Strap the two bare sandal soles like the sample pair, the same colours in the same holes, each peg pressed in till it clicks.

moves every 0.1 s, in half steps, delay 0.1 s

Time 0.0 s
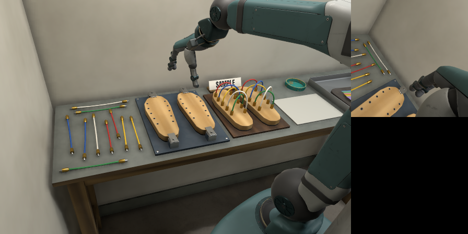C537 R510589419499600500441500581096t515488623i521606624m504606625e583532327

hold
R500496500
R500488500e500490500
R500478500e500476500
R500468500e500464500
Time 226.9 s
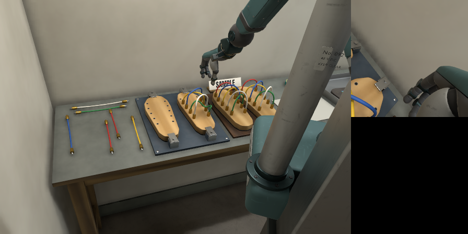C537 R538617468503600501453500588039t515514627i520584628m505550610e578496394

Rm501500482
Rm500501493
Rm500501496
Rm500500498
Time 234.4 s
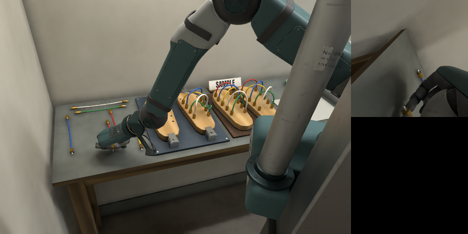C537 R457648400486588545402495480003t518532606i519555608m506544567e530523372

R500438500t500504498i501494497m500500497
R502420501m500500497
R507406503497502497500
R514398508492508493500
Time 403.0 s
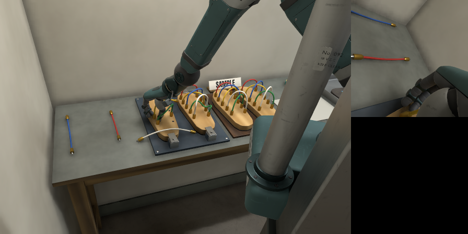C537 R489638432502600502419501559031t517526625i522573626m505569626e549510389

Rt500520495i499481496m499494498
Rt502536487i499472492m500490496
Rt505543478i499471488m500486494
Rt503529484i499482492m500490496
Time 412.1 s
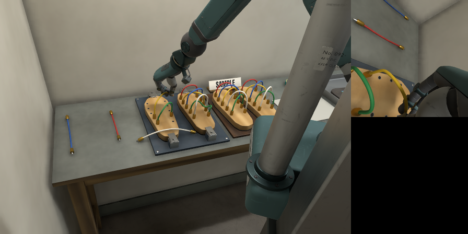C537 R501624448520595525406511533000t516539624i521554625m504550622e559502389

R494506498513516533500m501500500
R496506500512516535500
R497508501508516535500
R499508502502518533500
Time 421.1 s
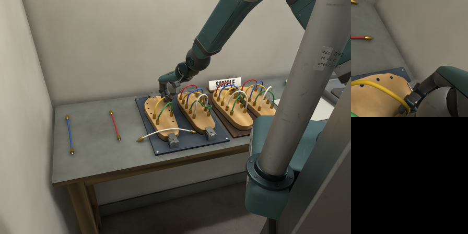C537 R500634453502600502430500571000t515540625i521554625m504549625e556509396

R516470519500506500500t500490500i500511501m500515501
R522450521500506500500t499490500
R520438521500506500500t500493500
R513436516t500497500
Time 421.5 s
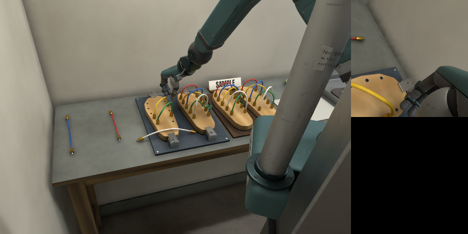C537 R503628456502600502432500573017t515531625i521563626m504563625e559506395

R509444510
R505466504
hold
hold
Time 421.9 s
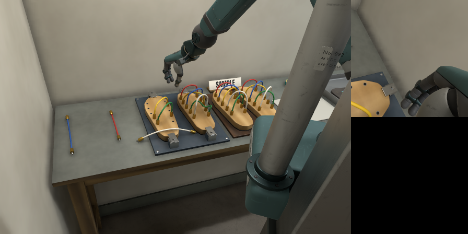C537 R505617458502600502433500574022t515528625i521565626m504565626e564501392

hold
Rt500499500i500502500m500500499
Rt500491502i499512502m500493494
Rt500477502i497526502m501481477
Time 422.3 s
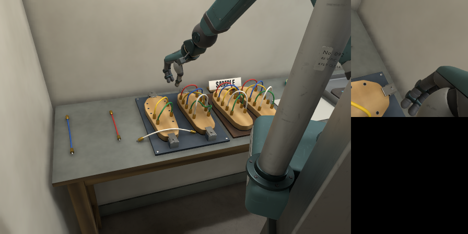C537 R505617458502600502433500574023t515527625i521566626m504565625e564501392

Rt500466499i495534498m502480461
Rt500469497i495528496m502488459
Rt500480496m501496476
Rm501498491
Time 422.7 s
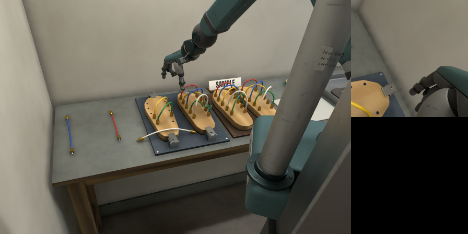C537 R505617458502600502433500574065t515493625i516602625m506544582e564501392

Rm500500495
hold
hold
R491496484500498500500t500517502i499484502
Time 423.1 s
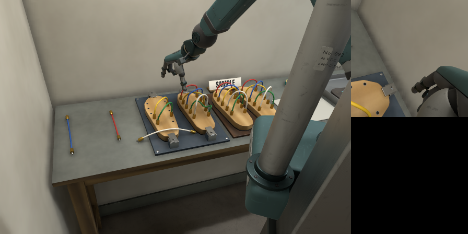C537 R505617458502600502433500574071t515488623i516605624m506544575e564501392

R482492469500494500500
R476492461500492500500t500516501i500486501
R476494461500492500500t500511500i500491500
R475498460500492500500t500511500i500491500
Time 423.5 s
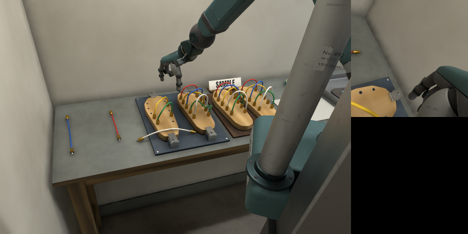C537 R501616452502600502430500571046t515505625i515589626m506544575e563499389

R475500460500490500500t500513500i500490500
R475500460500490500500t500511500i500490500
R475498460500492500500t500509500i500488500
R475498460500492500500t500509500i500487500
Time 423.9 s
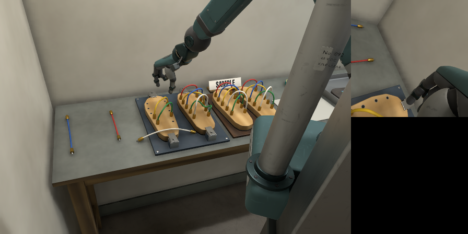C537 R496616444502600503425500566027t515519625i515577626m506544575e562498386

R475500458500490500500t500510500i500493500
R475500458500490500500t500504499i500493499
R475500460500492500500t500505499
R475502460500492500500t500502499i500494499m500500499
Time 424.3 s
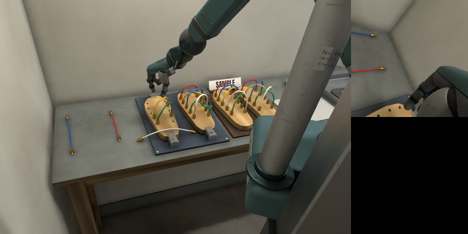C537 R491616436502600503421500561013t515527624i515566626m506544574e560498383

R476508461500492500500t500502500i500498500m500500499
R478516464500492500500t500501500i500497500
R480524469500492500500i500501500m500500501
R488532480m500500501
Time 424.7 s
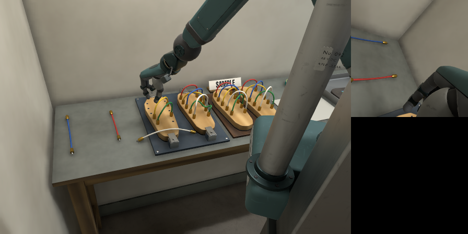C537 R486618429502600503417500556009t515529624i515562625m506544574e558498380

R497538492
R501540498
R502536501
R501522503
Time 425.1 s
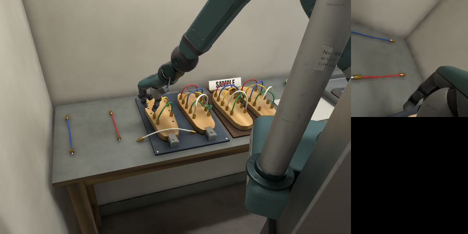C537 R485626427502600503417500555009t515530624i515564625m506544574e553502382

hold
hold
hold
hold
R506508507500502500500
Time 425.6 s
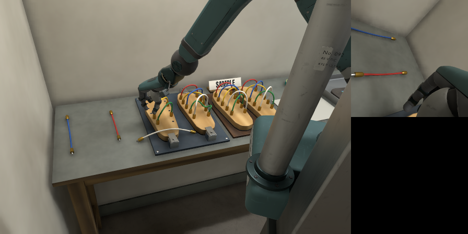C537 R485628428502600503417500555009t515530624i515564625m506544574e552503383

R511518515500504500500
R514524520500506500500
R513524518500506500500
R511526515
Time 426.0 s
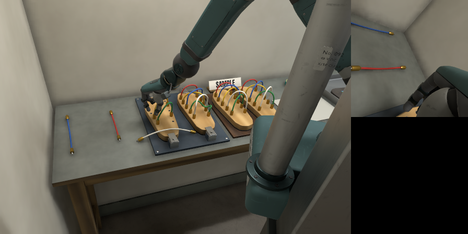C537 R487632431502600503418500558009t515530624i515564625m506544574e551505385

R509528510500502500500
R506526507
R503522503
R503516499
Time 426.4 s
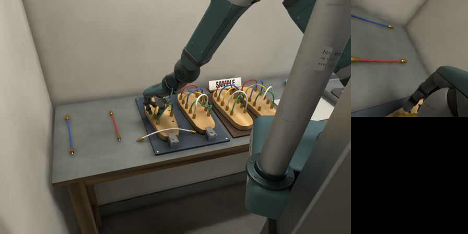C537 R489636433502600503419500559009t515530624i515564625m506543573e550509388

hold
Rt500500501
Rm500500503
Rt500504500i500496500
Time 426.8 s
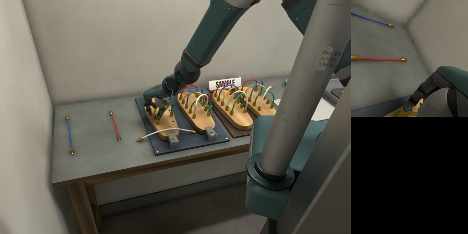C537 R489637433502600503419500559009t515529625i515564625m506543572e549509389

Rt500506500m500500502
Rt500506499i500496500
Rt500505500i501496500
Rt499500500i501496500
Ri500499500
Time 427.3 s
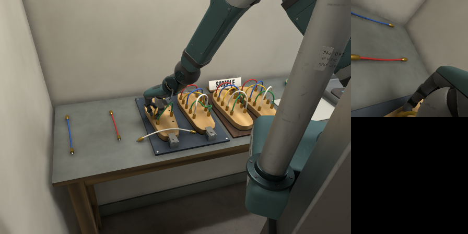C537 R489637433502600503419500559002t515534624i516559625m507543572e549509389

Rt501513496i502488496m500500501
Rt503524491i504478491m500500498
Rt504532485i506471485m500500497
Rm500500497
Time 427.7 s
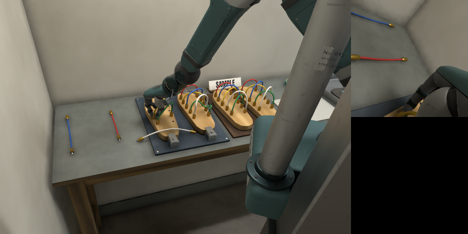C537 R489638433502600503419500559000t515536624i516557625m507543571e549510389

R499504497t504530486m500500497
Rm500500497
Rm500500497
hold
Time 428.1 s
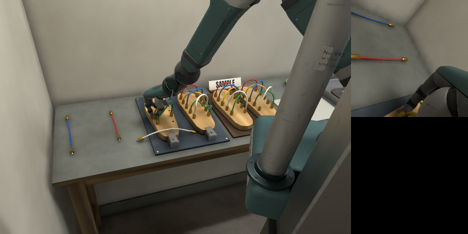C537 R489638433502600503419500559000t514536624i516556625m507544567e549510389

R499502497t505533484i506470484m500500497
R501498498t506534483i507468483
R500492500500500500500t506535482i507468482m500501498
R500490500m500501498
R501486498
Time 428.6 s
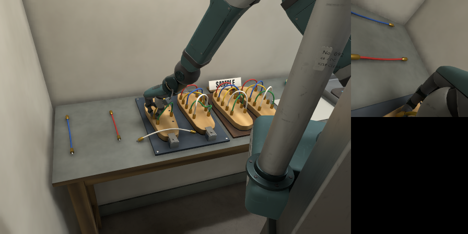C537 R489637433502600503419500559000t514537624i516556625m507544564e549509389

hold
hold
hold
R500490500
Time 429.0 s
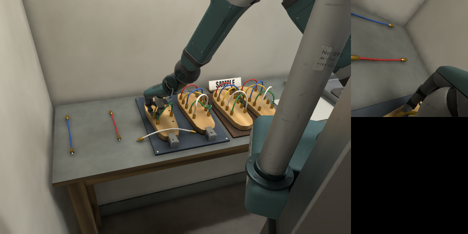C537 R489637433502600503419500559000t514537624i516557625m507545563e550509389

R501486498
hold
hold
hold
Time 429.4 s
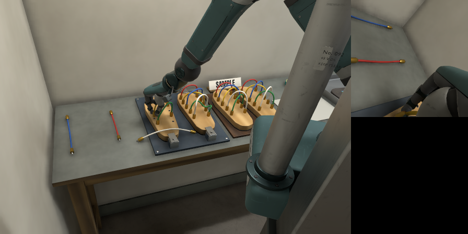C537 R489635433502600503419500559000t514537624i516557625m507545563e550508388

hold
hold
hold
R498496506507494503500
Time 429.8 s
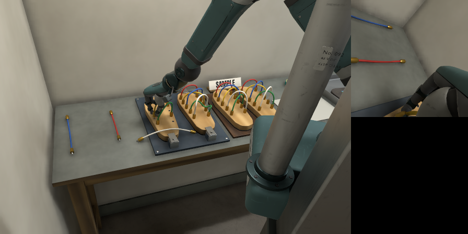C537 R489635433502600503419500559000t514537624i516557625m507545563e550508388

R496492511515490506500
R492494521513492505500
R487498527506498502500
R487502529502502501500
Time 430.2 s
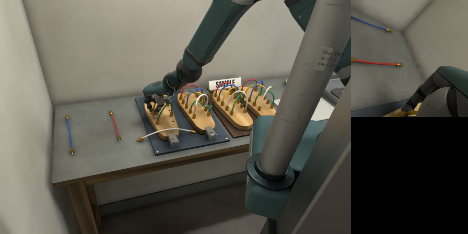C537 R488634435499600510417494555000t514537624i516557625m507545563e550508388

R491504524
R495502513
R498502506
hold
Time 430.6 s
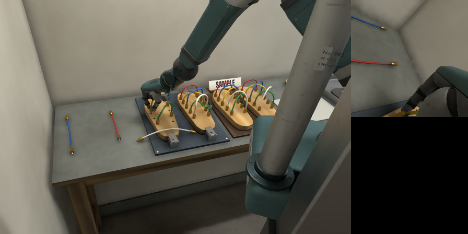C537 R486634440499599511417493556000t514537624i516557625m507545562e549510390

R502500501
hold
hold
R500504500
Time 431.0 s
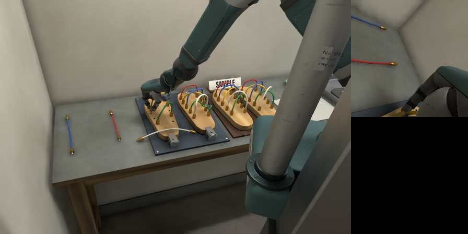C537 R486635440499599511417493556000t514537624i516557625m507545562e549510390

R500506500
R500508500
R500508500
R500510500
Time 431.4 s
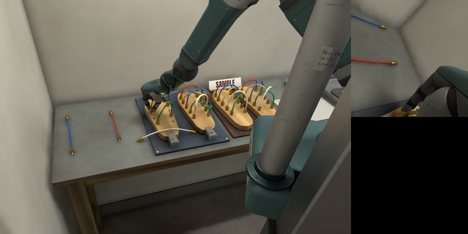C537 R486636440499599511417493556000t514537624i516557625m507545562e549511391

R501512498
R501514498
R501516498
hold
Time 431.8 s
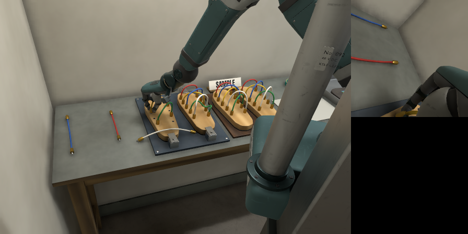C537 R486637440499599511417493556000t514537624i516557625m507545562e549512391

hold
R503516499
R503518499
hold
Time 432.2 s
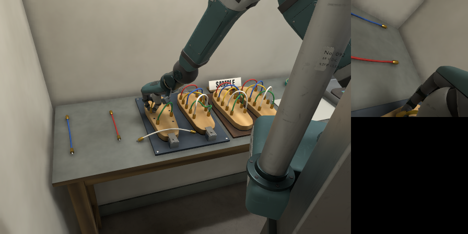C537 R486637440498599511417492556000t513537624i516557625m507545562e548512391

hold
hold
R503518497
R505516493t509522488
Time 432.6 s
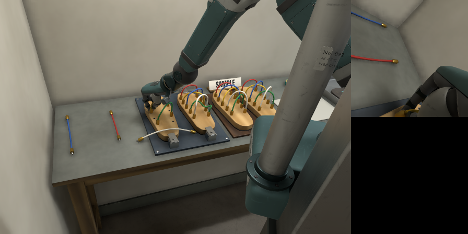C537 R486638441498599511417492556000t509549619i517553624m507545562e548513392

hold
R505514491
hold
hold
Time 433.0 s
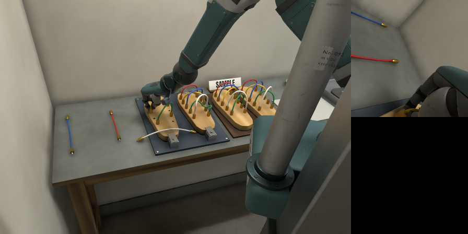C537 R486638441498599512418492556000t509550619i517553624m507545562e548513392

R511510494497502497500t510519490i506472484
R516510498t509510495i504481490m500499503
Rt507492503i501499499m500499504
Rt506479505i499512501m499499510
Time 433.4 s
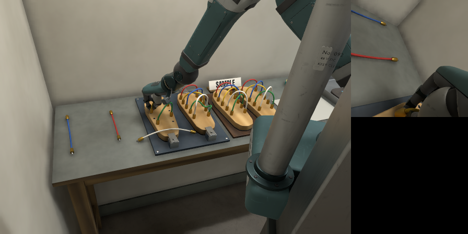C537 R487638442499599511418493557000t509549619i517553624m507545562e548513392

R505506493498500499500t505479505i498513502m499499508
Ri498512501m499500507
Rt501490502i499506501m500500505
Rt501492501i500501500m500501506
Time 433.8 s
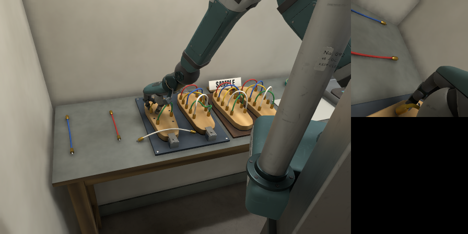C537 R488638441499599511418493557008t514532623i515567625m506544570e549513392

Rt501492501m500501507
Rt501492502m500501507
Rt501492502m500500506
hold
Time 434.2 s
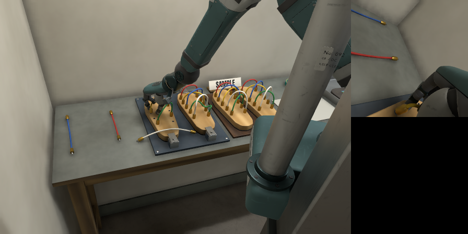C537 R488638441499599511418493557012t515529624i515567625m506544576e549512392

hold
R499500491
R494486487498498499500m499500502
R487472482500496500500t500498500m499500501
R486462480498496499500t500503499
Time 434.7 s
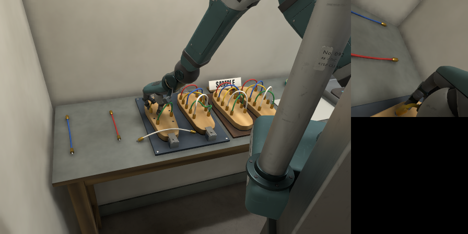C537 R487637440499599510418493557018t516523625i515567625m506544578e549511391

R486456482496498499500t500505499m500500499
R485452483494500498500m500499498
R484452485493500497500
R486452486493502497500m500499498
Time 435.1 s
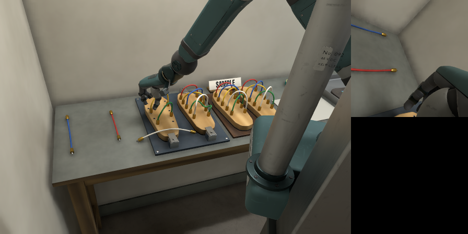C537 R484628436500600508417495555014t516526624i515567625m506543578e552506387

R485454488493502497500
R487458489494502498500m500500498
R492474493496502499500
hold
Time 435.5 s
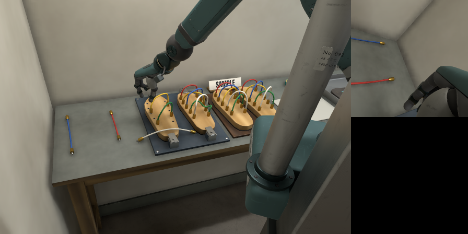C537 R481619434502600503418500557013t516527624i515566625m506543576e554501383

Rm500501499
R500500500500500500500
Rt499500500
Rt499496501i500506501m500500504
Rt499484502i500519502m499504521
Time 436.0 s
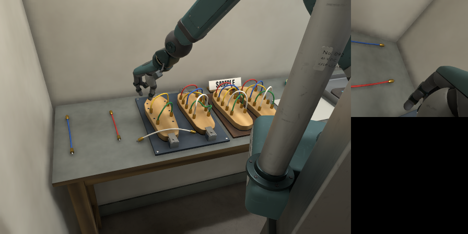C537 R481617433502600502418500557013t515527624i515566625m506544575e555501382

Rt500471501i503530501m498526543
Rt500467498i503529498m498552544
Rt501475496i502521496m499553528
Rt500486497i504510497m500539509
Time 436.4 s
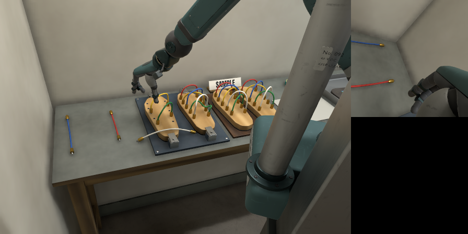C537 R481617433502600502418500557076t515497625i518598626m504577622e555501382

Ri503507498m500519500
hold
hold
R500512500t500512501i500490500m500488500
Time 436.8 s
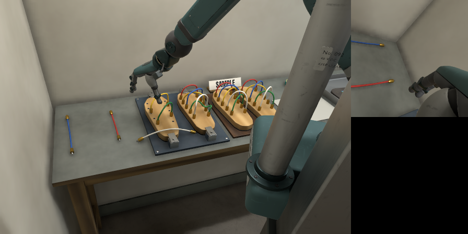C537 R481617433502600502418500557096t515488623i521603625m504605625e555501382

R502522501t500516501
R501528503t500515501i500489500m500487500
R501528503t500512500i500490499m500488500
R502528501t500513500i500489500m500488500
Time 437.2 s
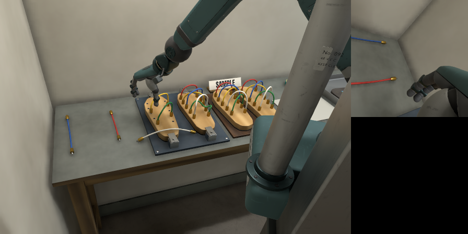C537 R481622434502600502418500557074t515503624i521591625m504592625e553503384

R504526501t500513500i500488500m500488500
R503526503t500511500i500488500m500488500
R503526503500502500500t500510500i500488500m500488500
R502516501t500509500i500488500m500488500
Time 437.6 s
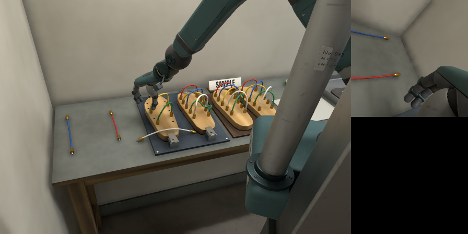C537 R482627434502600503418500557044t515517624i521576625m504577625e551506386

Rt500509500i500495500m500495500
Rt500503500i500495500m500495500
R500500500t500503500m500497500
Rm500499500
Rt500501500m500499500
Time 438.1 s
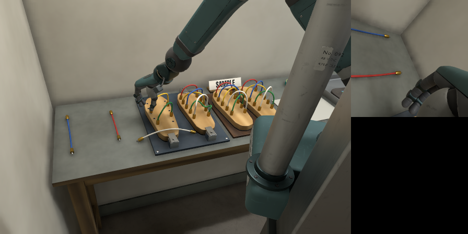C537 R482629434502600502418500558026t515526625i521566625m504567625e550507386

Rt500503500i500498500m500499500
Rt500501500i501499500
Rt500501500
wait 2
R504506506
R508514512500502500500
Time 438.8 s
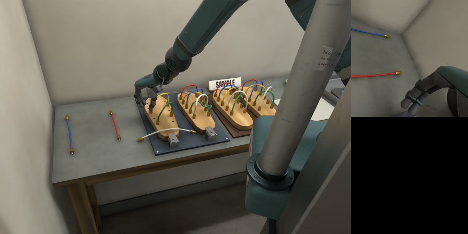C537 R482629434502600502418500558023t515528625i522565625m504566625e550507386

R513518516500504500500
R513516518500504500500
R514512518500504500500
R513508516500504500500
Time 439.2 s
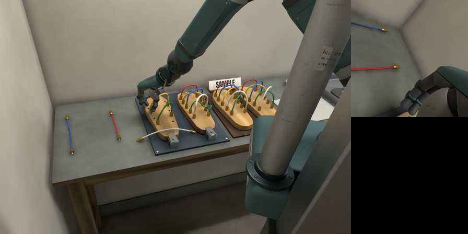C537 R484632438502600502420500560023t515528625i522565625m504566625e550509389

R509502510
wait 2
R500500500
Rt500505500i500497500m500497500
Rt500504500
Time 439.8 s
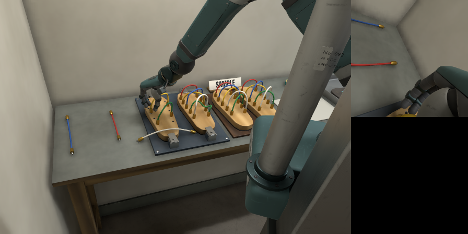C537 R485633439502600502421500561023t515528625i522565625m504566625e550509390

Rt500504500m500496500
Rt500505500i500497500m500496499
Rt500505500i500497500m500496499
Rt501505500i500497500m500496499
